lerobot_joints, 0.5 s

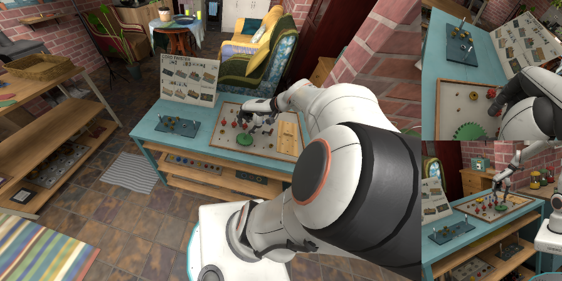R joints 29 -10 126 29 63 -106, 488 -77 133, 5 3 -100, 82 57 6, 24, tips 21 35 176, 22 98 178, 9 62 106, -14 57 94, -30 55 84. Torso joints 434. Base. Head -6 51. Camera 16 149 645, 62 -6 -78, -10 -100 0
{"j1.pos": 29.4, "j2.pos": -9.7, "j3.pos": 125.6, "j4.pos": 29.0, "j5.pos": 63.3, "j6.pos": -105.9, "grip.pos": 17, "thumb_x.pos": 20.9, "thumb_y.pos": 35.1, "thumb_z.pos": 176.5, "index_x.pos": 21.8, "index_y.pos": 98.2, "index_z.pos": 178.3, "middle_x.pos": 9.0, "middle_y.pos": 62.0, "middle_z.pos": 105.5, "ring_x.pos": -13.7, "ring_y.pos": 56.9, "ring_z.pos": 93.8, "little_x.pos": -30.2, "little_y.pos": 55.3, "little_z.pos": 84.4, "t1.pos": 434.3, "forward.pos": 0.0, "left.pos": 0.0, "turn_left.pos": 0.0, "pan.pos": -5.7, "tilt.pos": 51.3}

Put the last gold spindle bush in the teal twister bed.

{"j1.pos": 45.4, "j2.pos": -7.6, "j3.pos": 124.5, "j4.pos": 28.1, "j5.pos": 65.8, "j6.pos": -110.9, "grip.pos": 18, "thumb_x.pos": 21.0, "thumb_y.pos": 35.0, "thumb_z.pos": 176.5, "index_x.pos": 21.6, "index_y.pos": 98.5, "index_z.pos": 178.3, "middle_x.pos": 9.0, "middle_y.pos": 62.2, "middle_z.pos": 105.1, "ring_x.pos": -13.8, "ring_y.pos": 57.0, "ring_z.pos": 94.0, "little_x.pos": -29.9, "little_y.pos": 55.3, "little_z.pos": 84.3, "t1.pos": 434.2, "forward.pos": 0.0, "left.pos": 0.0, "turn_left.pos": 0.0, "pan.pos": -5.8, "tilt.pos": 51.3}
